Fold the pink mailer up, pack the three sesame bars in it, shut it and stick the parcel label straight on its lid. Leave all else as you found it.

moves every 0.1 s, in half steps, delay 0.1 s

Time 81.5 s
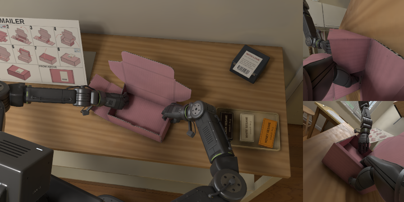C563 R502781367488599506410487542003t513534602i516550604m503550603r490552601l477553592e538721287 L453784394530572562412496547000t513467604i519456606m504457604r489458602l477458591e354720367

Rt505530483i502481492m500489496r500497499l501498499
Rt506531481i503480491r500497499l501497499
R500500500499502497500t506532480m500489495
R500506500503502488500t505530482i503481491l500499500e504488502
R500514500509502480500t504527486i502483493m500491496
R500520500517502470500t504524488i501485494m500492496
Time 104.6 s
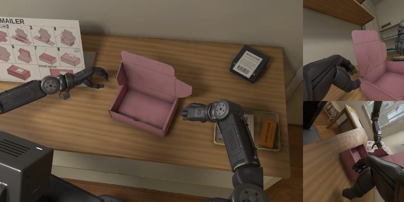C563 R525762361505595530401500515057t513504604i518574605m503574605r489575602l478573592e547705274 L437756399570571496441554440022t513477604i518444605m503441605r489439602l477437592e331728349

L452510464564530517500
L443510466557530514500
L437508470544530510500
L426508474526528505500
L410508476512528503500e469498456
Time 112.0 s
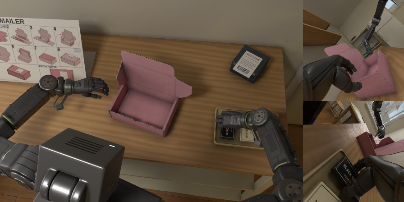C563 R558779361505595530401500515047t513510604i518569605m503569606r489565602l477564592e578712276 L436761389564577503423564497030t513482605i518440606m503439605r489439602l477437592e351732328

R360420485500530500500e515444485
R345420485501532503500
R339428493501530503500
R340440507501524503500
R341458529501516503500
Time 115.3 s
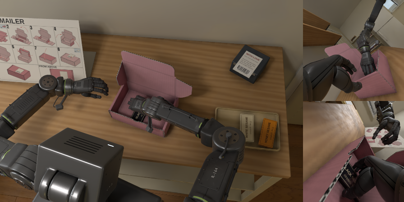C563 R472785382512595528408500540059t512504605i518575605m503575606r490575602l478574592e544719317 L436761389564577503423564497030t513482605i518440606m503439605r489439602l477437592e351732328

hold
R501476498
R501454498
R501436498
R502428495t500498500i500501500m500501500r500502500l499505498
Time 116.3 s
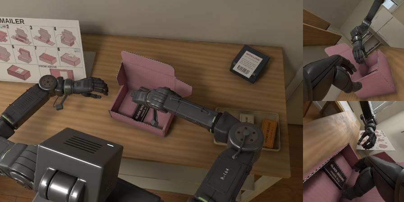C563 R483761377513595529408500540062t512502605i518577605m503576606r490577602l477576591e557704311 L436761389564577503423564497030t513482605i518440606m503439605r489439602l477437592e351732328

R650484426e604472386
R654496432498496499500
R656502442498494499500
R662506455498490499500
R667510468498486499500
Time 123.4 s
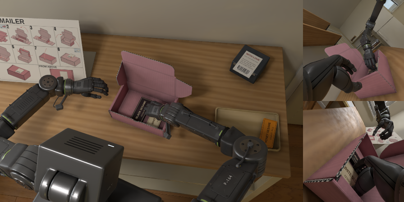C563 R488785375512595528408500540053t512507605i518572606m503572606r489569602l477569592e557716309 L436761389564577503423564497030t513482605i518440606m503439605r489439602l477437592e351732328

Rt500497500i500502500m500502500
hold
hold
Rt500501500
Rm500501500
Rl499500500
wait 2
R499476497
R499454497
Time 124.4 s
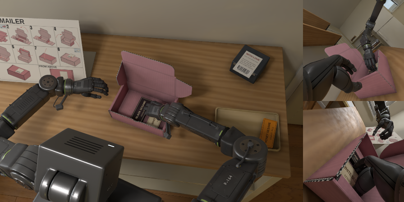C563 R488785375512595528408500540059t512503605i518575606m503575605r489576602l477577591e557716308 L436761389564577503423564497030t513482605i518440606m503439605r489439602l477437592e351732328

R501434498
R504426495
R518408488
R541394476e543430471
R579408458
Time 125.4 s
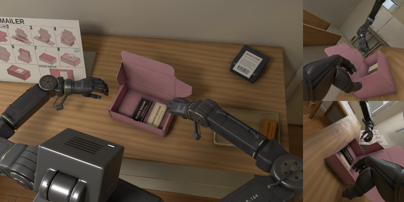C563 R519760363512595529408500539059t512504605i518575606m503575605r489576602l477577591e577700285 L436761389564577503423564497030t513482605i518440606m503439605r489439602l477437592e351732328

R674512471e530504411
R673512473498496499500
R672512475
R671512474
R671512474500498500500
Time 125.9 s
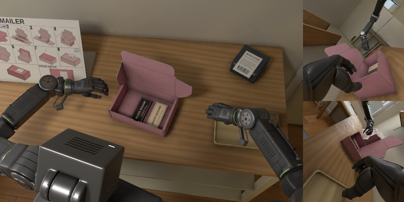C563 R551762358511595529407500537059t512504605i518575606m503575605r489576602l477577591e582701270 L436761389564577503423564497030t513482605i518440606m503439605r489439602l477437592e351732328

R673512473500496500500e501510487
R678514473
R675520474501496498500
R640544478
R597564483
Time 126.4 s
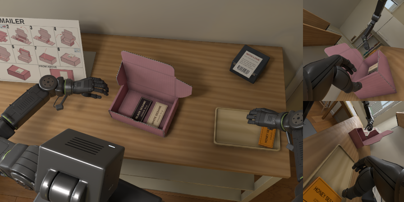C563 R587765353509595530406499534059t512504605i518575606m503575605r489576602l477577591e582705267 L436761389564577503423564497030t513482605i518440606m503439605r489439602l477437592e351732328

R550558489
hold
hold
hold
hold
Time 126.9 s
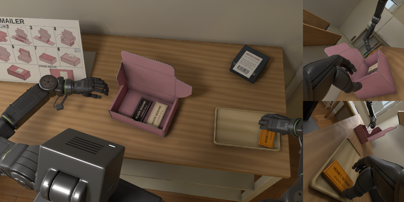C563 R597773352510595530406499534059t512504605i518575606m503575605r489576602l477577591e580710273 L436761389564577503423564497030t513482605i518440606m503439605r489439602l477437592e351732328

hold
hold
R498500499
hold
R498500499
hold
R498498499
R498498499
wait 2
R496518498
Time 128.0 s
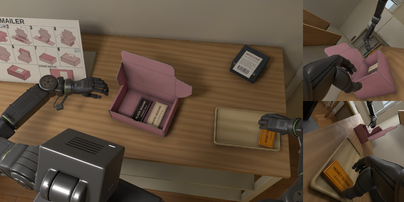C563 R597774352510595529406500534059t512504605i518575606m503575605r489576602l477577591e580710273 L436761389564577503423564497030t513482605i518440606m503439605r489439602l477437592e351732328

R494536499
R494544499
R496540498
R496526498
R494514499
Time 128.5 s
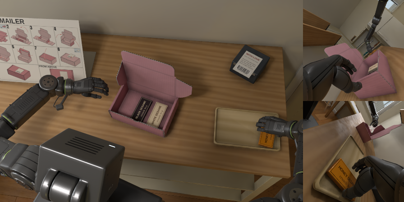C563 R596781352510595529406500534059t512504605i518575606m503575605r489576602l477577591e578713275 L436761389564577503423564497030t513482605i518440606m503439605r489439602l477437592e351732328

R493502501
R491498500
R491496500
R491496500
R496500500
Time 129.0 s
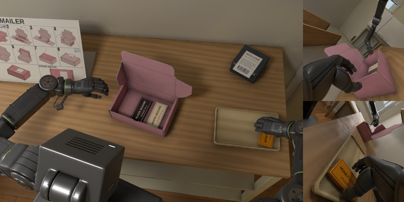C563 R595782353511595529406500534059t512503605i518575606m503575605r489576602l477577591e578714275 L436761389564577503423564497030t513482605i518440606m503439605r489439602l477437592e351732328

R498506499
R501512498e496502514
R499514497
R501510498
hold
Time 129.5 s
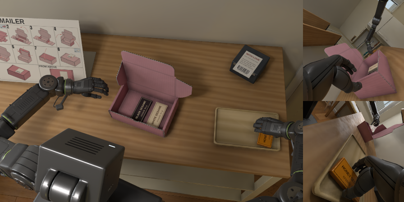C563 R594784353510595529406500534059t512503605i518575606m503575605r489576602l477577591e578715276 L436761389564577503423564497030t513482605i518440606m503439605r489439602l477437592e351732328

hold
R499500497t500501500i500498500m500497500r500498500l500494501
Rt500507500i500493500m500492500r500492500l500492501
Rt500504500i500497500m500496500r500495500l500496501
Rt501506500i500497500m500499500r500496500l500499500
Rt501513499i500493500m500498499r500497500l500498500
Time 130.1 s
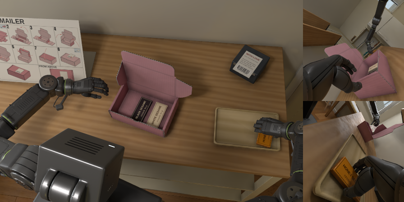C563 R594784353510595529406500534052t512507605i517573606m503570606r489570602l477571592e578715276 L436761389564577503423564497030t513482605i518440606m503439605r489439602l477437592e351732328

Rt501521497i500489499m500495499
Ri500489499m500494499
Rt501519497i500486499m500490499r500495500l500497500
Rm500489499r500494500l500496500
Rt500519496l500497500
Rt500520496r500497500
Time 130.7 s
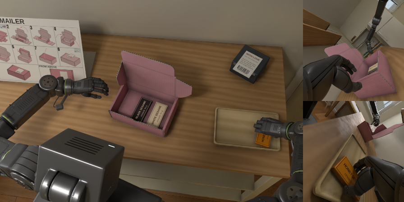C563 R594784353510595529406500534047t513511605i517570605m503570606r489567603l477566592e578715276 L436761389564577503423564497030t513482605i518440606m503439605r489439602l477437592e351732328

hold
hold
R499474497
R492448499
R448436504t500521496m501492498r501498499
R395442505500502500500
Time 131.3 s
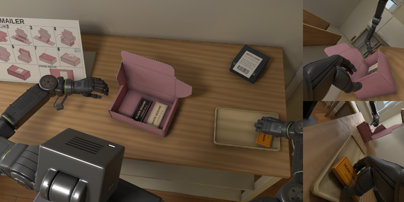C563 R594779353511595529406500534047t513510605i517570605m503570606r489565603l477565592e580711272 L436761389564577503423564497030t513482605i518440606m503439605r489439602l477437592e351732328

R355452507500504500500e517464455
R342456507e512466468
R339458508499504502500e507470490
R337460508e503474503
R337460508501504503500e500472520
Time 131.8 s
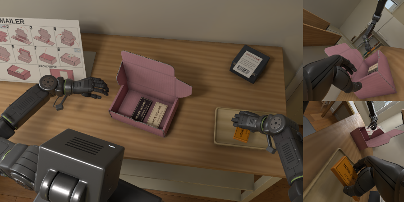C563 R565770355513595528407501537047t513510604i517570606m504570605r490566602l477565592e582704266 L436761389564577503423564497030t513482605i518440606m503439605r489439602l477437592e351732328

R337458508
R338458510501504503500
R337460514
R341468524
R345476535
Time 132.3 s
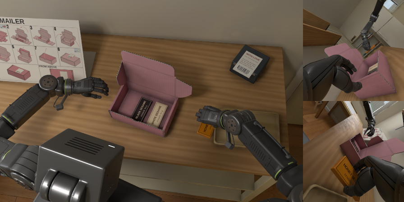C563 R534762357513595528408501539047t513510604i517570606m504570605r490566602l477565592e581700273 L436761389564577503423564497030t513482605i518440606m503439605r489439602l477437592e351732328

R350484548e451490616
R353490558
R352496564
R353504567
R365522563
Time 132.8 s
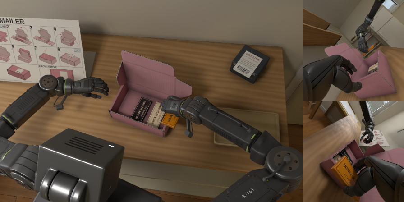C563 R502759368513595528408501539047t513510604i517570606m504570605r490566602l477565592e570699298 L436761389564577503423564497030t513482605i518440606m503439605r489439602l477437592e351732328

R385544554502502501500
R423580536e428554556
R460608517e448566530
R487602505
R499580497t499516498i500491499m500494499r500499500
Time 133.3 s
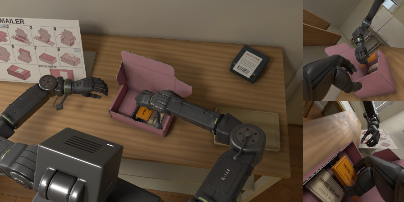C563 R480771379513595528408501540047t513510604i517570606m504570605r490566602l477565592e553707314 L436761389564577503423564497030t513482605i518440606m503439605r489439602l477437592e351731328

R502544496t500506500i500497500m500498500
R502520496t500499500i500501500m500501500r500501500l500501500
Rt500499500m500501500r500502500l500502500
Rt500499500i500502500m500502500r500503500l500503500
Rt500498500i500502500m500502500r500503500l500503500
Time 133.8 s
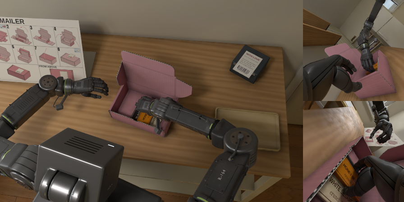C563 R480781379513595528408500540050t513508605i518571606m504571606r490567602l477567592e551714314 L436761389564577503423564497030t513482605i518440606m503439605r489439602l477437592e351732328

Rt500494500i500505500m500505500r500507500l500507500
Rt500495500m500504500r500507500l500509499
Rt500497500i500502500m500502500
hold
Ri500499500r500501500
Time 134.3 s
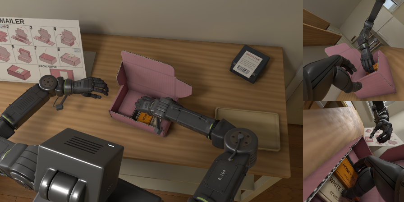C563 R480781379513595528408500540060t513503605i518576606m504576606r490574602l477576591e551714314 L436761389564577503423564497030t513482605i518440606m503439605r489439602l477437592e351732328

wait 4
R502498496
hold
hold
R502468496 L521538507498526484500
R502434495t500502500i500498500m500497500r500497500l500494501 L540572513498548471500
R517400490t500504500i500496500m500495500r500495500l500493501 L545574511498548471500
R538390484498502504500r500495500 L531550503499530482500
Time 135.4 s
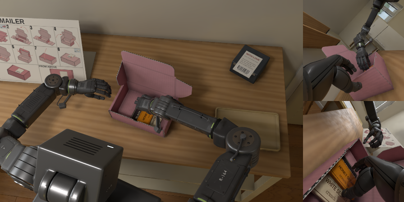C563 R480775378513595529408500540057t513504605i518574606m504574606r490574602l477574591e552712314 L439768390571570491430571508030t513482605i518440606m503439605r489439602l477437592e358739332

R574406471499512517500t500504500i500496500m500495500r500495500e573452442 L512526497
R604434456501524533500t500504500i500496500e594480406 L503516493
R631464450500534544500t500504500e604504373 L501512494m500501500
R647484448500538550500t500505500m500498500e596514354 Lm500502500
R651492450499540552500t500501500i500499500m500499500e581512350 Lm500504500
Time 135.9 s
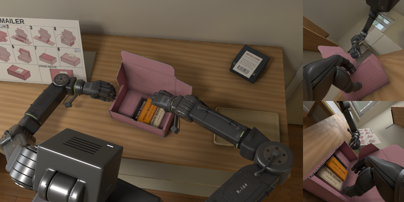C563 R498759372499596528416484552046t513510605i518568606m504568606r490568602l477570592e568704300 L442773390574566485436575514033t513482605i517437606m503436606r489439602l477437592e368746337

R647494453499542552500t500505499i500496499m500498499 Li501504499m500505499
R627494464492546553500t499499500i500499500m499500500 L504508495i501505499m500506499
R606494481481550557500
R581490505466554562500m500501500 Li501506500m500507500
R564488524455558568500t500499500i500501500 Lm501507500
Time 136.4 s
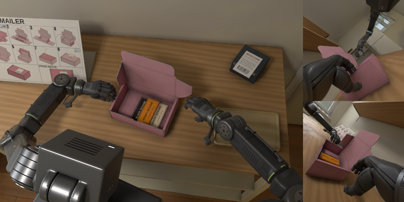C563 R524758364471592527449461576043t512511605i517567605m503567606r490568602l477570592e580707272 L442773390574566485436575514033t513482605i517437605m503437605r489439602l477437592e368746337

R549484537448558569500 Lm501507499
R539486541447560571500 Li500506500m500508499
R531488544459564569500e498480525 Li500507499
R524492545473570567500e500464526 Lm500508498
R517494547488572562500e496428544 Lm500509498
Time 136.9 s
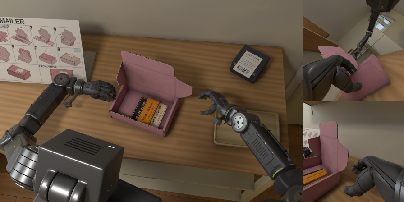C563 R532754372436575518505480598044t512511605i518568605m504568605r490568602l477570592e580708272 L442772390574565485436576514032t513482605i518438606m503437606r489439602l477437592e368746337

R513494545498574556500e489414561
R510494546505576553500e480420572 Li500507499e504498500
R516500548506584551500
R515506539504572541500 Lm501509498
R509506524500546524500
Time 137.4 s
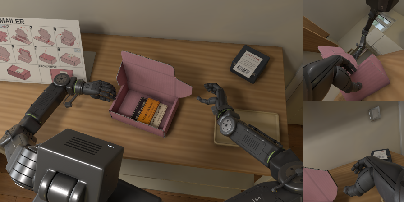C563 R534752384430545556561496579044t512511605i518568605m504568605r490568602l477570592e578694284 L442772390574565485436576514032t513482605i518438606m503438606r489439602l477437592e369745337

R503504508
Li500508498m500510497
hold
R498498499501500498500
Lm500510498
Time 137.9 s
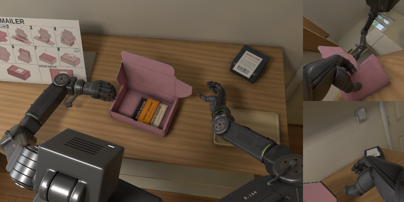C563 R535753386436540565571501570044t512511605i518568605m504568605r490568602l477570592e576694288 L442772390574565485436576514031t513482605i518439605m503438605r489439602l477437592e369745337

R498500499 Li500508499m501510498
R496500500
R486500503 Lm501511497
R473500508
R466498507
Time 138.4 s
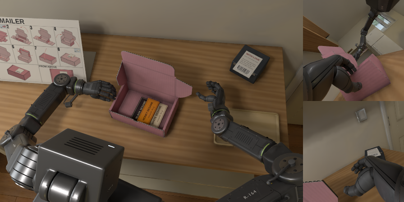C563 R534753386436541565571500570044t512511605i518568605m504568605r490568602l477570592e575694289 L442772390574565485436576514031t513482605i518439605m504438605r489439602l477437592e369745337

R467498505
R473498497500498500500 Li500509499
R479500489500496500500 Lm500512497
R478500481500492500500
R474500480500492500500t500496500i500502500m500502500r500503500l500502500
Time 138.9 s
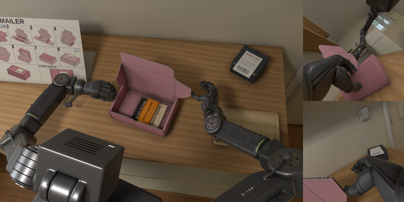C563 R528753386435541564570500571043t512512604i518568605m504568605r490568602l477570592e574693292 L442772390574565485436576514031t513482605i518439606m503439605r489439602l477437592e369745337

R469500480500490500500t501495500
R466500483500488500500t501494500i500502500m500502500l500502500
R463500486500486500500t502491500i500504500m500504500r500503500l500503500
R456500490500486500500i500502500m500502500r500501500l500501500 Li500508498
R452500494500482500500t502489499i500505500m500505500r500505500l500504499
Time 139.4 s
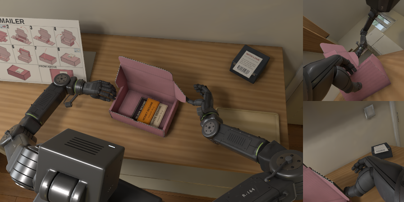C563 R521753382430541558563500577050t512508604i518572605m504572605r490572602l477574592e574694291 L442772390574565485436576514031t513482605i518440605m503439606r489439602l477437592e369745337

R448500499500478500500t502489499 Lm500512496
R445500506500474500500t502489499r500503500e489506519
R441500511500472500500t502492500i500499500m500499500r500499500l500500501e485510524
R440500517500470500500t502495500m500499500l500498501e482516527
R442498523500470500500t501502500i500497500m500497500r500497500l500496501
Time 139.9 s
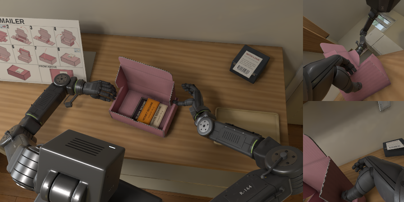C563 R511753383421541546550500587062t512500604i518574605m504574605r490575602l477577591e572695294 L442772390574565485436576514030t513482605i517440605m503439605r489439602l477437592e368746337

R449498528500472500500t500506500i500497500m500497500r500497500
R456500531500476500500t500507500i500496500m500495500r500495500l500496500
R467500531500484500500t500507501i500496500 Li500507499
R475500528t500503501i500500499m499500500r500496500l500497500 Lm501511496
R483500519t500509500i500498500m500499500r500496500l500497500
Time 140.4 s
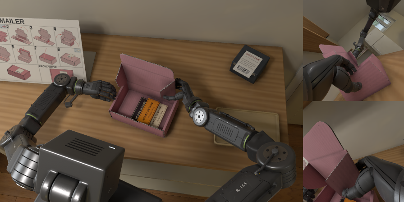C563 R500753389414541530533500594051t512506605i518569605m503569605r490569602l477570592e568702300 L442772390574565485436576514030t513482605i517440605m503439605r489439602l477437592e368746337

Rt501508500
Rt501508500i500497501m500498500r500497500l500497500
Rt501507500i500495500m500497500r500496500l500496500
Rt500506500m500496500r500496500l500495500 Li501507499
Rt500506499i500495499m500496499r500496500l500496500
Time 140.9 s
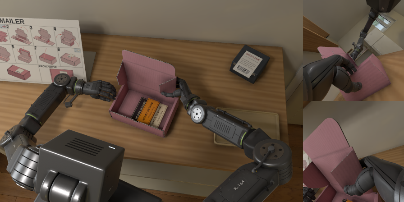C563 R499753390414541530533500594039t513514605i517565605m503567605r490563602l477565592e567702301 L442772390574565485436576514031t513482605i518440605m503439605r489439602l477437592e368746337

Rt500506499i500496499m500496499r500496500l500496500
Rt500506499i500496500m500496500r500496500l500496500
Rt500505499i500497500r500497500
Rt500505499m500497500r500497500l500497500
Rt500506500i500496500m500497500r500497500
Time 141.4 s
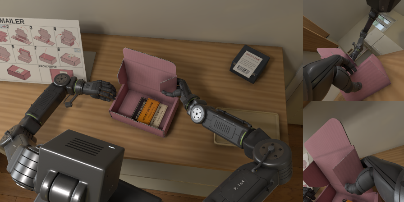C563 R499753390414541530533500594030t514518604i517561605m503562605r490559602l477560592e567702301 L442772390574565485436576514031t513482605i518439605m504439605r489439602l477437592e368746337

Rt500507499i500495499l500498500 Lm500512497
Rt500509499i500494499m500497500l500498500
Rt500510498i500493499m500496500r500498499l500497500 Li500507500
Rt500510498i500493499m500496499r500497499
Rt500510497i500492498m500496499r500498500l500497500 Li500507499
